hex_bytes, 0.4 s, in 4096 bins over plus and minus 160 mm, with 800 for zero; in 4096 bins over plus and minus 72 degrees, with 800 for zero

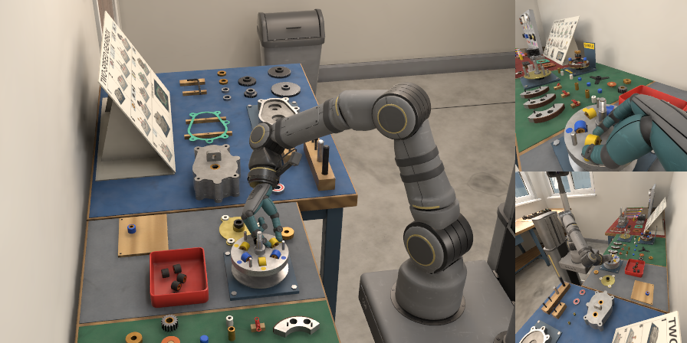R 19 909 1090, 44 70 -56, -79 0 -62, 8, tips 14 24 105, 13 51 106, 6 37 55. Base. Camera 979, -1 56 83, 100 1 0

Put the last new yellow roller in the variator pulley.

800800800800800800D377F87D18017F58347FE800800800800800800
